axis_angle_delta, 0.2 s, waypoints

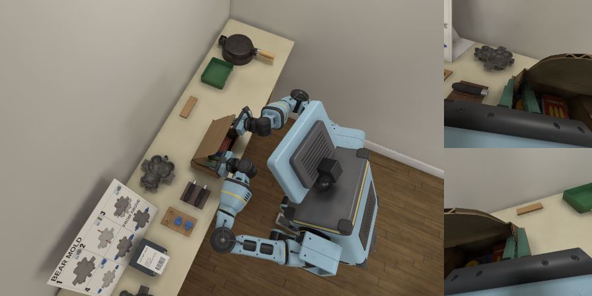R 615 -197 144, 90 -3 -43, -5 -100 -3, 2. L 605 34 145, 89 0 -46, 2 -100 3, 18. Base. Camera 387 495 1399, 13 -40 -91, -92 -40 4

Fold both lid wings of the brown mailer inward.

right position: 0.0 0.2 -0.6; rotation: 0.25 0.91 0.34 1.8; gripper: 0.0
left position: -3.8 0.0 2.1; rotation: 0.89 0.46 0.08 0.3
base: 0.0 0.0 0.0
